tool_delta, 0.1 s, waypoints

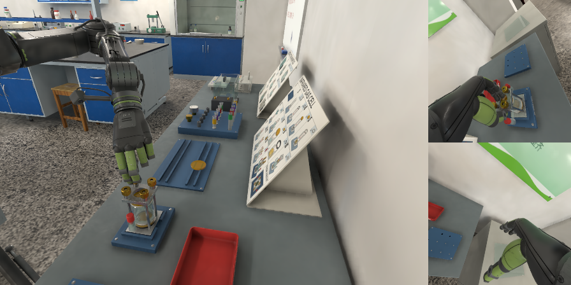R -297 43 42, 0 100 0, 90 0 -44, 96, tips 15 -12 123, 21 106 124, 4 106 125, -13 107 122, -28 104 102. L -174 327 450, 12 99 -6, -23 8 97, 25, tips 15 -27 124, 23 -67 125, 7 -67 125, -10 -40 66, -22 -39 59. Base. Camera 467, 1 48 88, 100 -1 0

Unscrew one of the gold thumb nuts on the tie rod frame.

R499500500500500500500 L501501501501502517499t500501500i500499500r500500500l501500500 B500500500
